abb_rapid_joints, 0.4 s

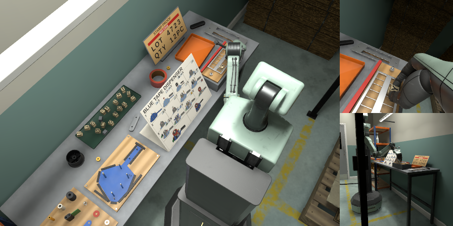R joints -30 30 93 -12 -83 38, 688 331 967, 5 24 -97, 99 -10 3, 3, tips 20 41 148, 21 72 149, 9 54 76, -13 52 68. Torso joints 650. Base. Camera -426 -34 2296, 40 29 -87, 55 -84 -2
MoveAbsJ [-29.8,29.7,92.7,-12.0,-83.3,37.6], vmax, fine, tool0;
g_MoveTo 3.5;
Set_thumb [20.0,40.8,148.2];
Set_index [21.2,72.3,149.4];
Set_middle [8.5,54.4,76.1];
Set_ring [-13.5,51.6,67.7];
Set_torso [650.0];
Set_base [0.0,0.0,0.0];

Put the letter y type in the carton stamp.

MoveAbsJ [-29.8,29.3,92.2,-12.1,-82.4,37.7], vmax, fine, tool0;
g_MoveTo 0.0;
Set_thumb [20.7,51.5,145.1];
Set_index [23.1,62.7,146.3];
Set_middle [8.5,54.0,76.3];
Set_ring [-13.4,50.7,68.2];
